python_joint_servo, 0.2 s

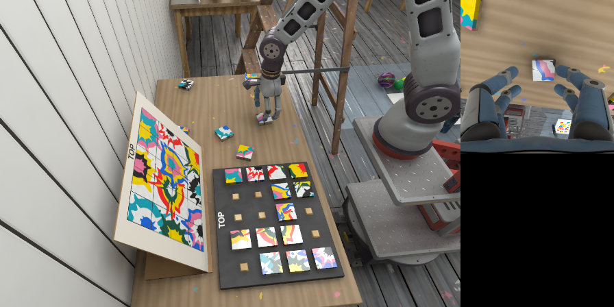R joints 23 25 123 1 32 56, 705 -175 68, 1 1 -100, 17 -98 0, 60, tips 18 -38 147, 18 38 146, -18 38 147, -18 -38 147. Torso joints 386. Camera 896 555 746, -5 -62 -78, -100 9 -1
arm.servo_j([0.404, 0.430, 2.146, 0.015, 0.562, 0.979])
arm.gripper.move(0.060)
arm.move_thumb(0.018, -0.038, 0.147)
arm.move_index(0.018, 0.038, 0.146)
arm.move_middle(-0.018, 0.038, 0.147)
arm.move_ring(-0.018, -0.038, 0.147)
torso.move(0.386)

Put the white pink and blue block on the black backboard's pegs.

arm.servo_j([0.428, 0.442, 2.131, 0.004, 0.563, 0.964])
arm.gripper.move(0.061)
arm.move_index(0.018, 0.039, 0.147)
